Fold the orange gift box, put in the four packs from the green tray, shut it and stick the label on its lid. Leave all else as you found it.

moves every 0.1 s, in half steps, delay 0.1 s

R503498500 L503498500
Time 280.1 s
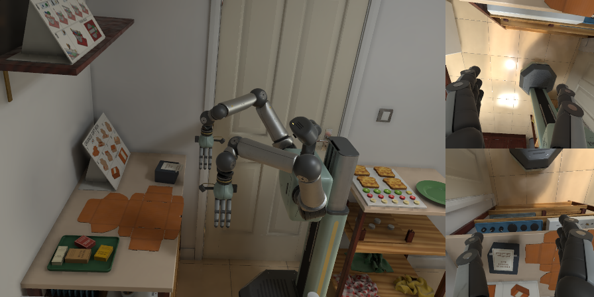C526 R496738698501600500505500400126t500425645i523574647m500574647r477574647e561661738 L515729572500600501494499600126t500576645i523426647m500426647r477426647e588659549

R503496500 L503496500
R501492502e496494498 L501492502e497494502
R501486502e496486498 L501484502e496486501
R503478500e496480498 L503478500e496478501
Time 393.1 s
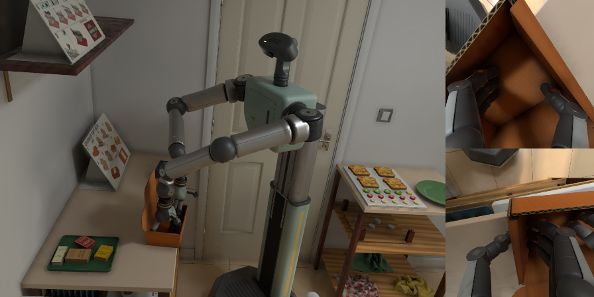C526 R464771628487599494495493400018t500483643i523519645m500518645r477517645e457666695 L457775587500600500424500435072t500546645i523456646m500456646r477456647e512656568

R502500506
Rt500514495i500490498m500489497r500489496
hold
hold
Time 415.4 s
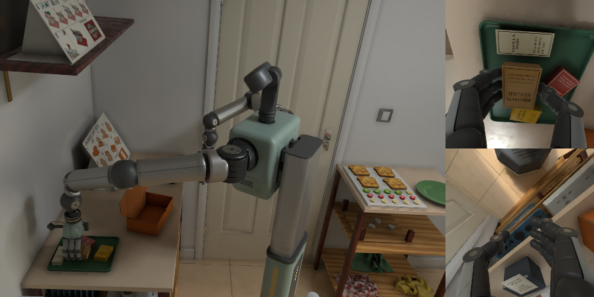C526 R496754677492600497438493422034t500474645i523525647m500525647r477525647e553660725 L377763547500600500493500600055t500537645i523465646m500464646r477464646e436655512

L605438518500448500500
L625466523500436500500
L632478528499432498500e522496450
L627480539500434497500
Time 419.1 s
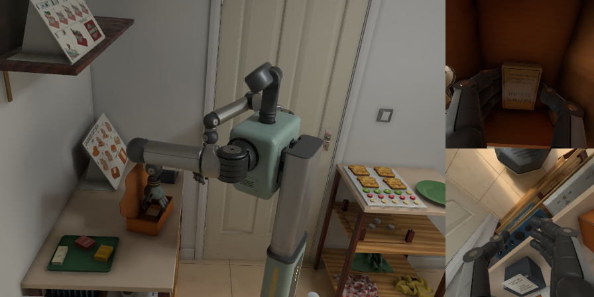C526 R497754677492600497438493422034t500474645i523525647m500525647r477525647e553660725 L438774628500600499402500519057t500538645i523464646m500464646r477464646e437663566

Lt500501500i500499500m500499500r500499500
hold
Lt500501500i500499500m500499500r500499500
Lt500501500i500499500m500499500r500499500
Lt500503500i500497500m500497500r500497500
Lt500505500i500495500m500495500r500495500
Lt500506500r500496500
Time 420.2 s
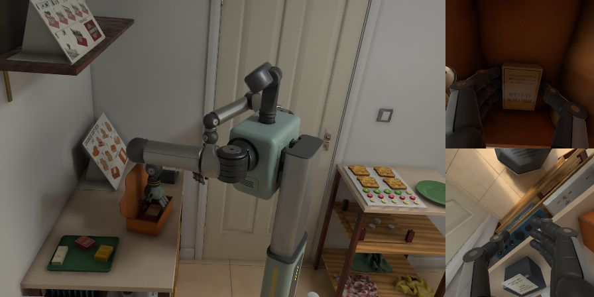C526 R496754677492600497438493422034t500474645i523525647m500525647r477525647e553660725 L438773628500600499402500519068t500545645i523459646m500459646r477459646e437663566

Re496498498 L507396480500502500500e489432468
L512394456500504500500t500499500i500502500m500502500r500502500e486428445
L506426415500510500500t500495500i500503500m500503500r500503500
L499462383500520500500
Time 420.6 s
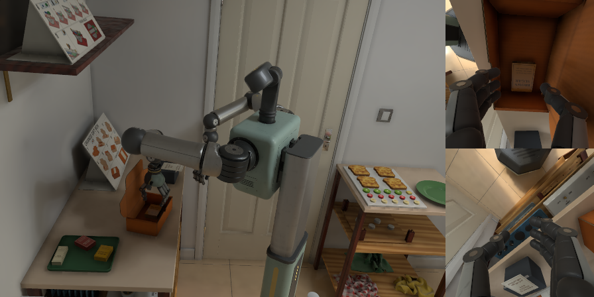C526 R497754677492600497438492422034t500474645i523525647m500525647r477525647e553660725 L440752619499600500403500523068t500545645i523459646m500459646r477460646e434647553

L493486365500524500500t500499500i500501500m500501500r500501500
L490490364500524500500t500496500i500503500m500503500r500503500
L483492365499530498500t500499500i500501500m500501500r500501500e511488373
L473494369499540498500t500497500i500501500r500501500e521488373
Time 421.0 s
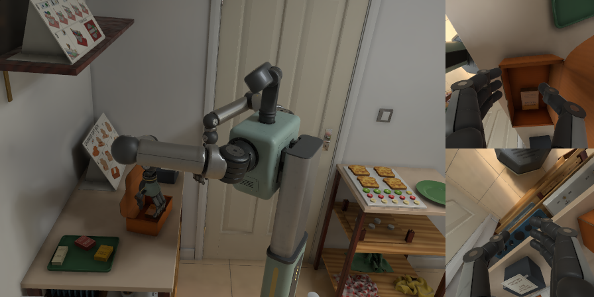C526 R496754677492600497438493422034t500474645i523525647m500525647r477525647e553660725 L437749590500600500409500541062t500541645i523462646m500462646r477462646e434644524

L455498378498554501500t500499500e528494385
L436500386498570501500e532500400
L420504402498580501500e528500428
L411506419498584501500
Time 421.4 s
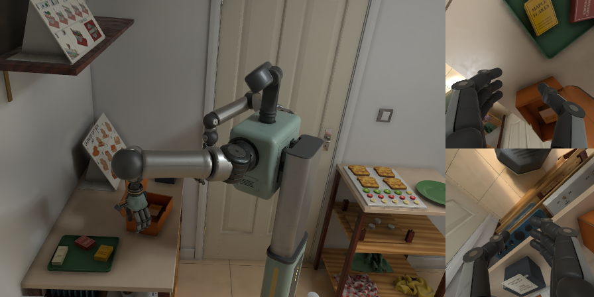C526 R496754677492600497438493422034t500474645i523525647m500525647r477525647e553660725 L424749565500600500439500579061t500541645i523462646m500462646r477462646e441643502

L398508452498586501500e503512490
L384510483500588500500
L375512515500586500500e467514573
L374514536498580501500e461518600
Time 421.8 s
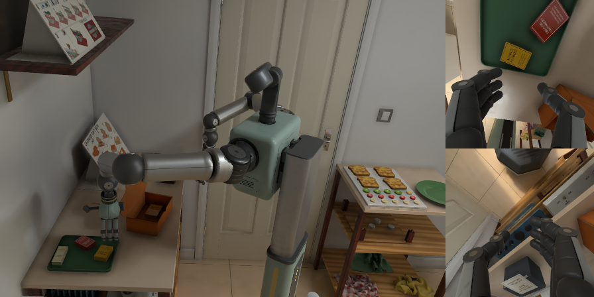C526 R496754677492600497438493422034t500474645i523525647m500525647r477525647e553660725 L400752559501600500498500600061t500541645i523462646m500462646r477462646e439646507

L382516542498576501500e464516618
L390516541501572502500e473514629
L423508528501550502500e483514593
L471500512500522503500
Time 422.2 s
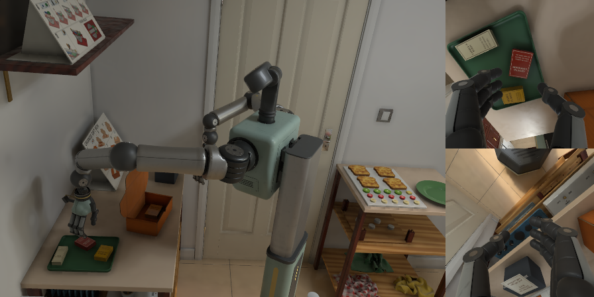C526 R496754677492600497438493422034t500474645i523525647m500525647r477525647e553660725 L376755567501600500545499589061t500541645i523462646m500462646r477462646e433648530

hold
L504496499
L503498500501500502500
L503502500
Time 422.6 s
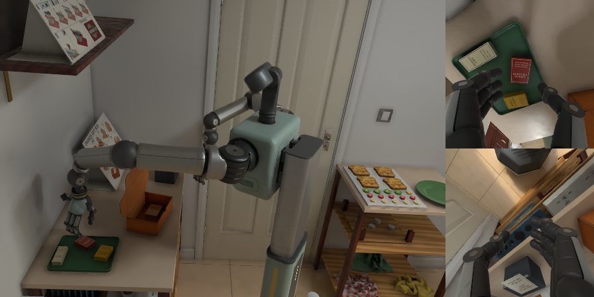C526 R497754677492600497438493422034t500474645i523525647m500525647r477525647e553660725 L376755567500600500547500588061t500541645i523462646m500462646r477462646e433649530

L509538496
L518584491
L517592489500500500500
L508566497t500499500i500501500m500501500r500501500
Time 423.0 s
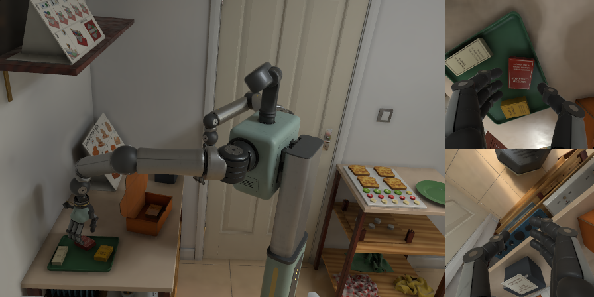C526 R496754677492600497438493422034t500474645i523525647m500525647r477525647e553660725 L378769566500600500548500588061t500541645i523462646m500462646r477462646e432656531

L504534499t500495500i500505500m500504500r500505500
Lt500492500i500508500m500508500r500508500
Lt500489500i500511500m500511500r500510500
Lt500495500i500505500m500505500r500505500
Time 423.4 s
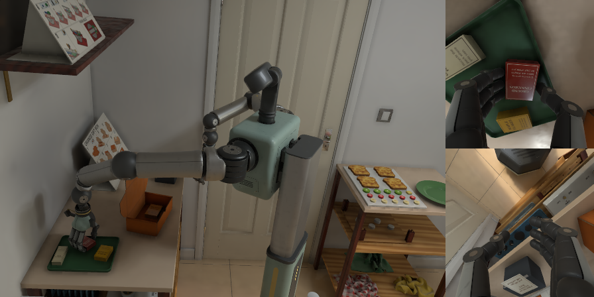C526 R496754677492600497438493422034t500474645i523525647m500525647r477525647e553660725 L378773566500600500548500588049t500535645i523468647m500468646r477468646e432659532

L502498499t500499500i500505500m500505500r500505500
Lt500497499i500501500m500501500r500501500
Lt500493499i500502500m500502500r500502500
L503498500t500489498i500503499m500502499r500503499
Lm500503499
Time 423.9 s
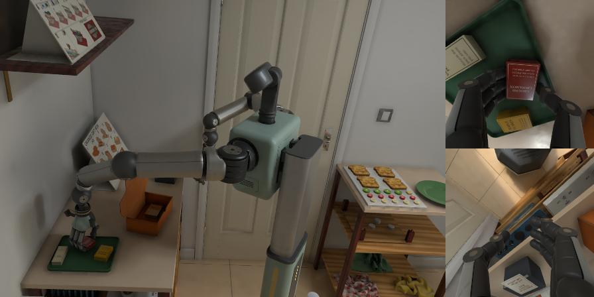C526 R496754677492600497438493422034t500474645i523525647m500525647r477525647e553660725 L378773566500600500548500588047t500534645i523470647m500470647r477470647e432659532

Lt500490498i500505499m500504499r500505499
Lm500505499
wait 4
L503496500
hold
hold
hold
L504470499
L508438497500498500500
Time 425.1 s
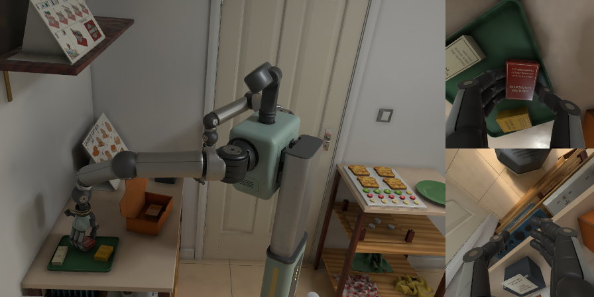C526 R496754677492600497438493422034t500474645i523525647m500525647r477525647e553660725 L378773566500600500548500588045t500533645i523470647m500470646r477470647e432659532

L527412492500480500500
L553408484500460500500
L583432477500438500500
L604462471500420500500
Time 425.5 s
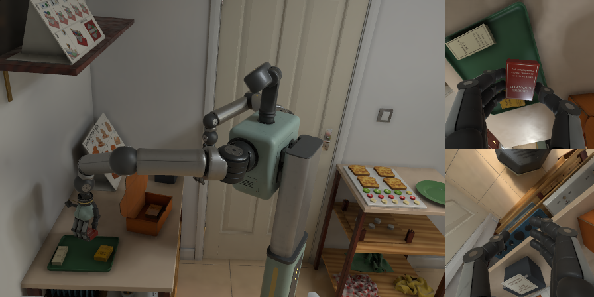C526 R496754677492600497438493422034t500474645i523525647m500525647r477525647e553660725 L386756564499600500528500596045t500533645i523470647m500470646r477470647e436648515

L611480471500414500500
L610484476499414498500
L612486498500410497500e518502458
L607488524500412497500
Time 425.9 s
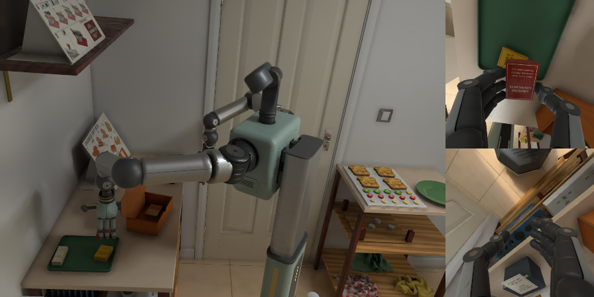C526 R496754677492600497438493422034t500474645i523525647m500525647r477525647e553660725 L410751559499600500465500594045t500533645i523470647m500470646r477470647e442649499

L601490556499416498500
L595494581499420498500
L578494602502426499500
L565496612502434499500e466498607
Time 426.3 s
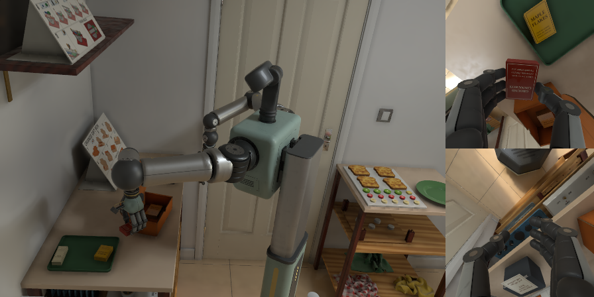C526 R496754677492600497438493422034t500474645i523525647m500525647r477525647e553659725 L430750573500600500418500557045t500533645i523470647m500470646r477470647e437650509

L544498620500448500500e469490627
L523502623499460498500e477486635
L506522616500470497500e489502627
L494550600502478499500
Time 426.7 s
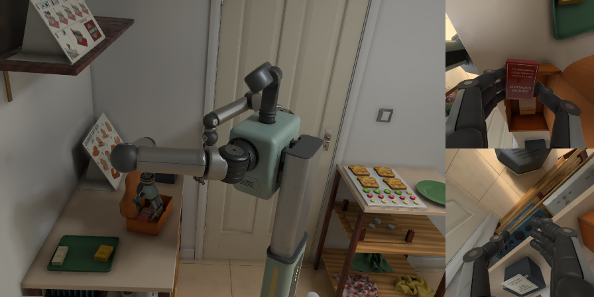C526 R496754677492600497438493422034t500474645i523525647m500525647r477525647e553660725 L437751599500600499403500524045t500533645i523470647m500470646r477470647e432649537

L489582558
L490598523e503572538
L496586501
L499558496
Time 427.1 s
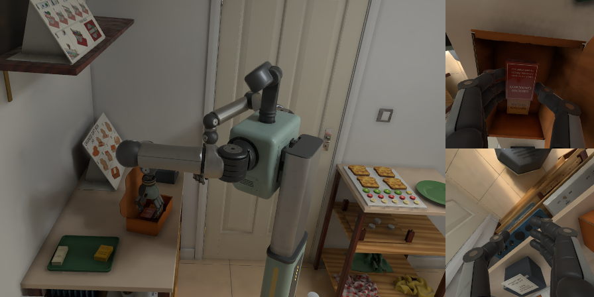C526 R496754677492600497438493422034t500474645i523525647m500525647r477525647e553660725 L435768611500600499402501518045t500533645i523470647m500470646r477470647e433661548

L499528496
hold
hold
hold
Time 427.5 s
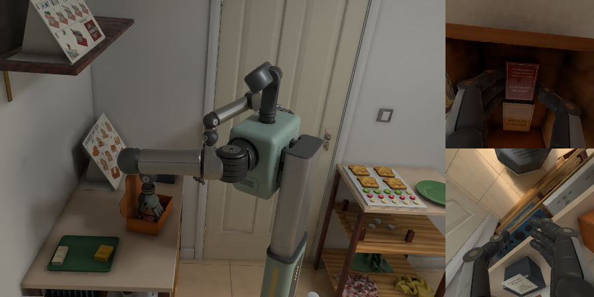C526 R496754677492600497438493422034t500474645i523525647m500525647r477525647e553660725 L435774611500600500402500518045t500533645i523470647m500470646r477470647e433664548

hold
hold
L500498497
hold
L500498497
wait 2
Lt500493499i500504499m500503500r500504499
Lt500498500i500501500m500501500r500501500
Lt500501500i500499500m500499500r500499500
hold
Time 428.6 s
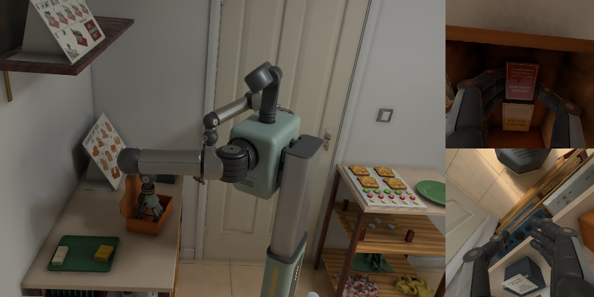C526 R496754677492600497438493422034t500474645i523525647m500525647r477525647e553660725 L435774611500600500402500518048t500534645i523469647m500469647r477469647e433664548

Lt500501500i500499500m500499500r500499500
Li500499500m500499500r500499500
Lt500503500i500497500m500497500r500497500
Lt500505500i500495500m500495500r500495500
hold
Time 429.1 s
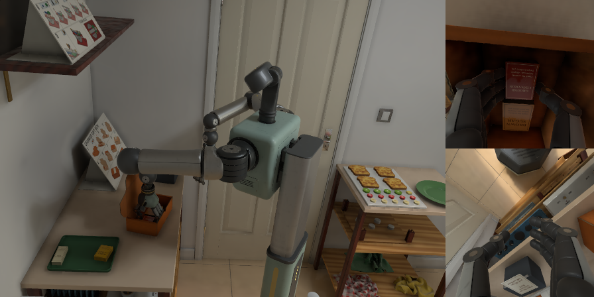C526 R496754677492600497438493422034t500474645i523525647m500525647r477525647e553660725 L435774611500600500402500518053t500536645i523466647m500466646r477466647e433664548

Lt500502500
L502494499
L500464497i500499500
L502428493
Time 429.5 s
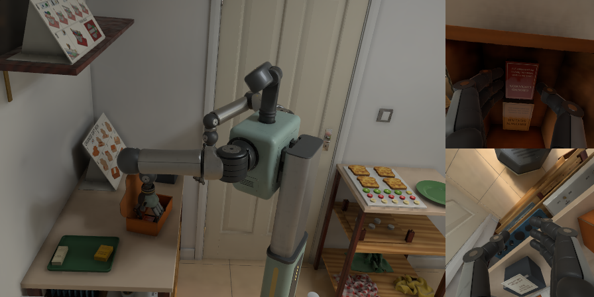C526 R496754677492600497438493422034t500474645i523525647m500525647r477525647e553660725 L434771611500600500402500518057t500539645i523464647m500464646r477464647e433662547

L508402481500498500500
L515394461500496500500t500501500i500498500m500498500r500498500
L513420422500484500500t500505500i500495500m500495500r500495500e501456419
L507458387500470500500t500508500i500491500m500491500r500491500e508468396
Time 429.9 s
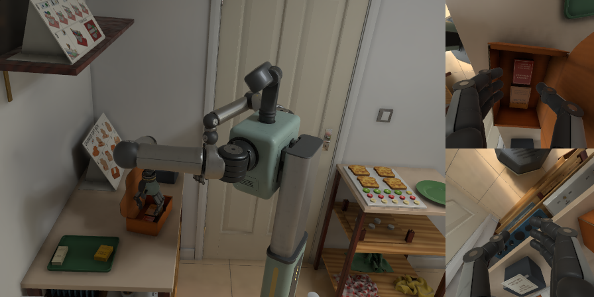C526 R497754677492600497438492422034t500474645i523525647m500525647r477525647e553660725 L437751602500600500401500512060t500539645i523462647m500462646r477462647e432651534

L493482372499456498500t500511500i500489500m500489500r500489500e517474387
L479492373499448498500t500512500i500488500m500488500r500488500e525482381
L456498383500436500500t500513500i500488500m500488500r500488500
L435500391500426500500t500513500i500489500m500489500r500489500
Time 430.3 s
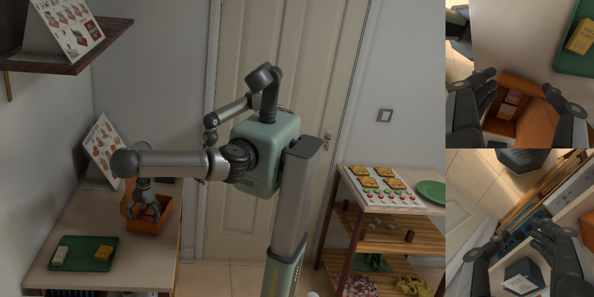C526 R496754677492600497438493422034t500474645i523525647m500525647r477525647e553660725 L432749575500600500403500474085t500551645i523449647m500449647r477449647e438648508

L419504401499422498500m500492500r500492500
L411504412499422498500
L395506432498426501500
L384508450498432501500e492500513
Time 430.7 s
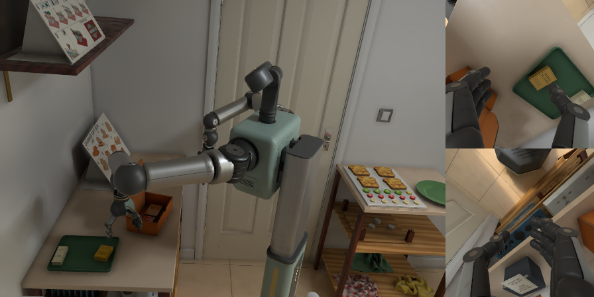C526 R496754677492600497438493422034t500474645i523525647m500525647r477525647e553660725 L413750556500600500434500425101t500560645i523442647m500441647r477441647e444651496

L379510469500440500500
L375510482500444500500
L376512486498444501500
L381510485498446501500e465514592
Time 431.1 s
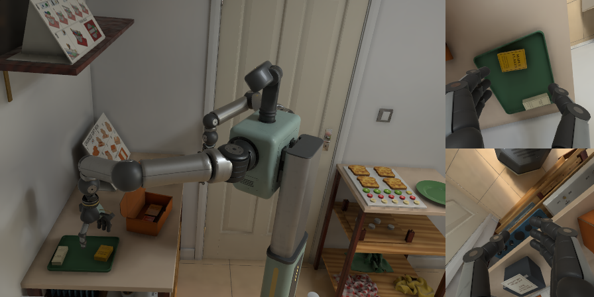C526 R496754677492600497438493422034t500474645i523525647m500525647r477525647e553660725 L386753550501600500472500404102t500561645i523442647m500441647r477441647e438652507

L403508488498458501500e470514593
L428504492500470503500e479518579
L443504491501474502500e484524578
L447506490500476500500e487534598
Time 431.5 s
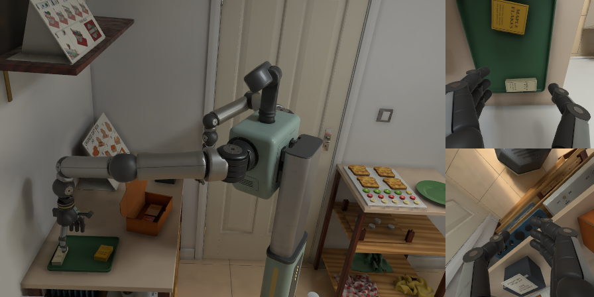C526 R496754677492600497438493422034t500474645i523525647m500525647r477525647e553659725 L367754547501600501499501400102t500561645i523442647m500441647r477441647e433656524

L461504495498482501500e493534586
Le496522548
hold
hold
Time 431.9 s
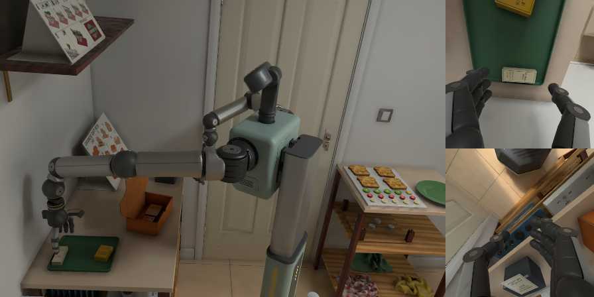C526 R496754677492600497438493422034t500474645i523525647m500525647r477525647e553660725 L362755547501600500507500400102t500561645i523442647m500441647r477441647e432660534

hold
hold
hold
L507498502
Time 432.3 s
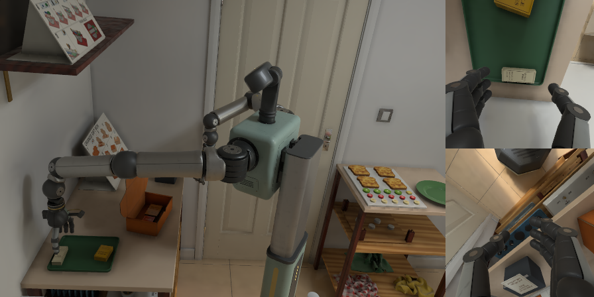C526 R496754677492600497438493422034t500474645i523525647m500525647r477525647e553660725 L362755546500600500506500400102t500561645i523442647m500441647r477441647e432660534

hold
hold
hold
hold
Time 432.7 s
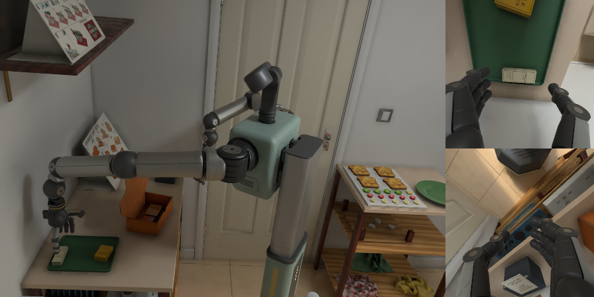C526 R496754677492600497438493422034t500474645i523525647m500525647r477525647e553660725 L362755547500600500506500400102t500561645i523442647m500441647r477441647e432660533

L497542500500498500500
L490588497500496500500e511592590
L494592499e519596578
L498564501t500498500e517566539
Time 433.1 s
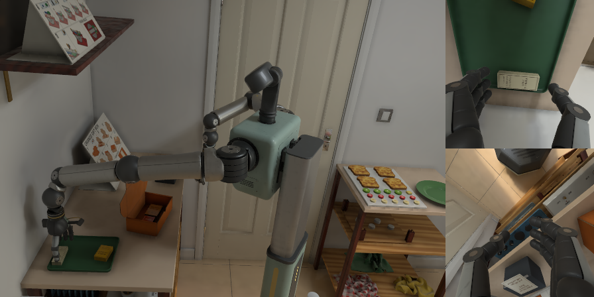C526 R496754677492600497438493422034t500474645i523525647m500525647r477525647e553660725 L360768546501600500508500400102t500561645i523442647m500441647r477441647e434673545

L504536499t500495500i500503500m500504500r500503500
L508512497t500491500i500507500m500507500r500507500
Lt500490500i500510500m500510500r500510500
L506498498500500500500t500501500i500499500m500499500r500499500
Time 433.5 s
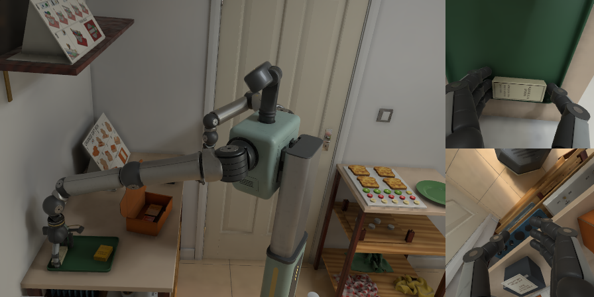C526 R497754677492600497438493422034t500474645i523525647m500525647r477525647e553660725 L360773546500600500507500400089t500554645i523447647m500447647r477447647e436677547

Lt500498500i500500501m500501500r500500501
L506498501t500495500i500501500m500502500r500501500
Lt500492500i500504500m500505500r500504500
Lt500492500i500504500r500504500
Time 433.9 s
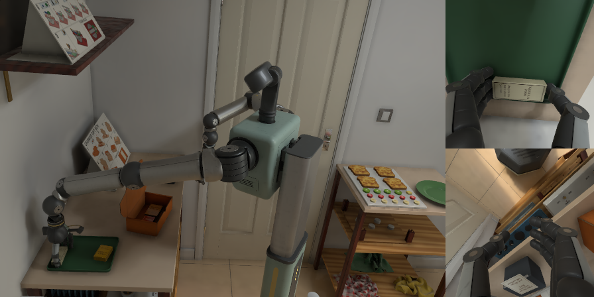C526 R496754677492600497438493422034t500474645i523525647m500525647r477525647e553660725 L359773547500600500507500400087t500552645i523449647m500447647r477447647e436678547

Lt500493500i500504500m500506500r500505500
Lr500506500
Lt500493500m500507500
Li500502500r500506500
Lt500492500i500502500m500507500r500506500
Li500502500
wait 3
L509496498
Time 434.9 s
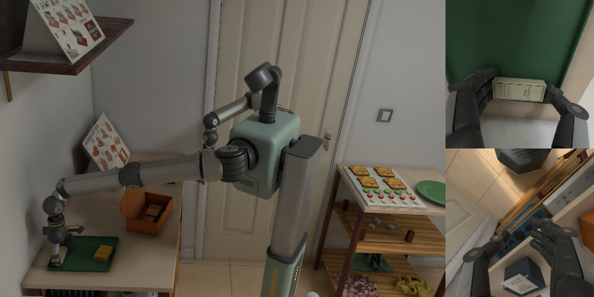C526 R496754677492600497438493422034t500474645i523525647m500525647r477525647e553660725 L359773547500600500507500400085t500551645i523454647m500448646r477448647e436678547

hold
hold
L504466499
L507438500
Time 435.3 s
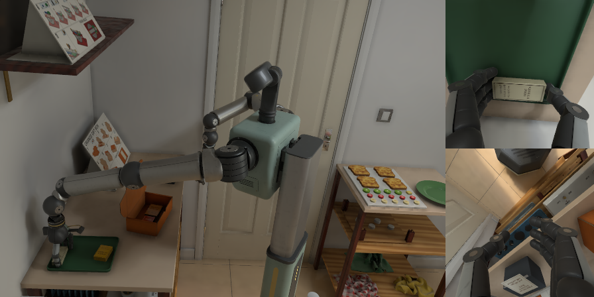C526 R496754677492600497438493422034t500474645i523525647m500525647r477525647e553660725 L360771546500600500507500400085t500551645i523454647m500448646r477448647e435676546

L518436501
L534448505500504500500
L536452505
L535456503500504500500
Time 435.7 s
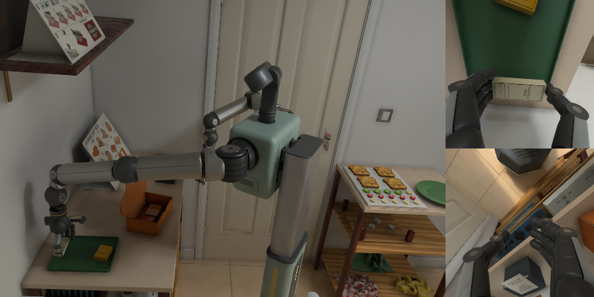C526 R496754677492600497438493422034t500474645i523525647m500525647r477525647e553660725 L364760547500600500507500400085t500551645i523454647m500448646r477448647e433663531

L538462507
L554470512500504500500
L578480513500506500500e516476422
L592486513500506500500
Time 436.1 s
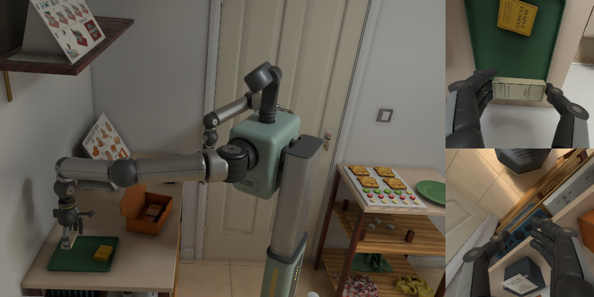C526 R496754677492600497438493422034t500474645i523525647m500525647r477525647e553660725 L373755549500600500504500400085t500551645i523454647m500448646r477448647e434659520

L609486515500508500500
L626486520500510500500e525482433
L635486525502510499500e523480445
L639488530502510499500
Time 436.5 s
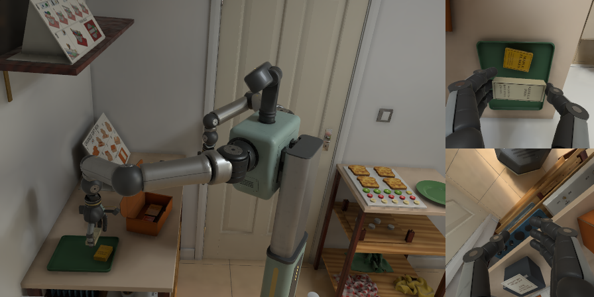C526 R496754677492600497438493422034t500474645i523525647m500525647r477525647e553660725 L397752553499600499498499400085t500551645i523454647m500448646r477448647e440655502

L631490546502510499500
L622492568500510497500
L609492590499512498500e472484562
L594492604499512498500e461478590
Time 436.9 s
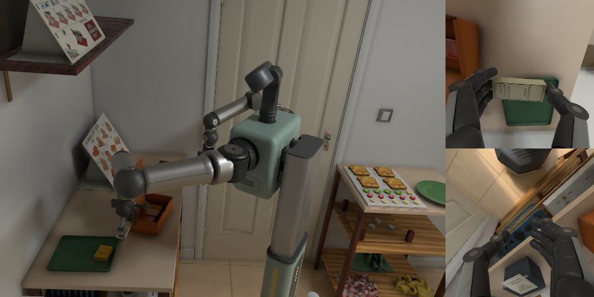C526 R496754676492600497438493422034t500474645i523525647m500525647r477525647e553660725 L426750568500600500490500401085t500551645i523454647m500448646r477448647e441653501

L579492613499510498500e460484609
L562496621500506497500e465476629
L544500630502504499500e474480641
L528500632502504499500e486494637
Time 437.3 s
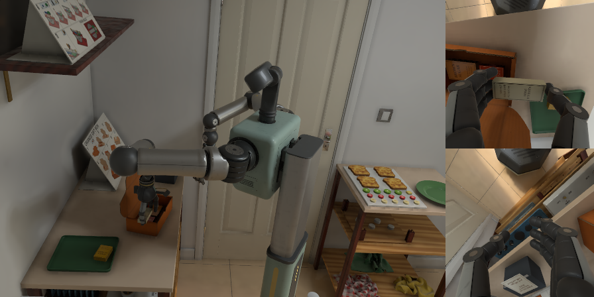C526 R496754677492600497438493422034t500474645i523525647m500525647r477525647e553660725 L439750594500600499485499401085t500551645i523454647m500448646r477448647e433648528

L521502637
L516506633500502500500
L507538605
L495578569
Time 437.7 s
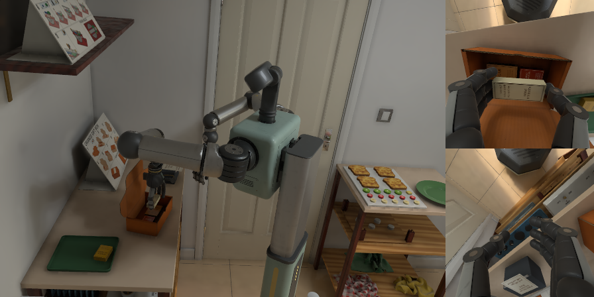C526 R496754677492600497438493422034t500474645i523525647m500525647r477525647e553660725 L442753622500600499483499401085t500551645i523454647m500448646r477448647e434651556

L489588531
L492570509
L496540495
L501516494
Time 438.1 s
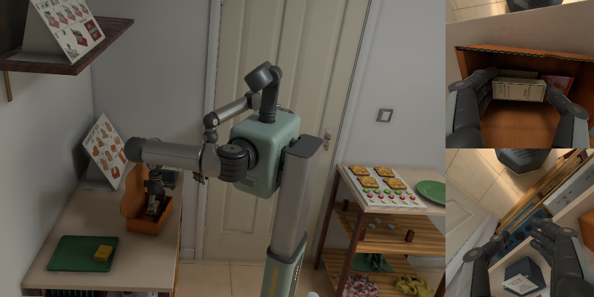C526 R496754677492600497438493422034t500474645i523525647m500525647r477525647e553660725 L440769627500600499483499401085t500551645i523454647m500448646r477448647e436661563

hold
hold
hold
hold
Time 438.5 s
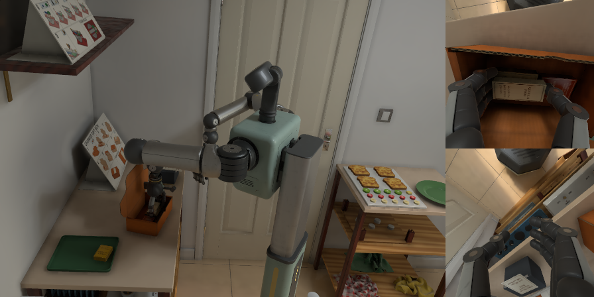C526 R496754677492600497438493422034t500474645i523525647m500525647r477525647e553660725 L440769627500600499483499401085t500551645i523454647m500448646r477448647e436662562

hold
L496498495
L495498496
hold
hold
